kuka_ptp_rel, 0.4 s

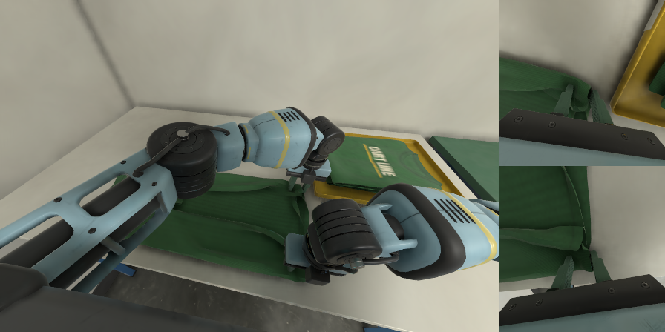R joints 108 34 -91 135 -104 88 -79, 329 -89 15, 0 7 -100, -1 -100 -7, 33. L joints 119 -14 -101 47 93 -85 61, 562 -94 17, 1 8 -100, 0 -100 -8, 33. Torso joints 353. Base. Head 9 46. Camera 211 13 456, 69 11 -72, 15 -99 0

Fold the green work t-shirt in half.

R: GRIP(28.7)
L: PTP_REL {A1 0.01, A2 0.10, A3 0.00, A4 0.24, A5 -0.11, A6 0.09, A7 0.25}
L: GRIP(28.2)
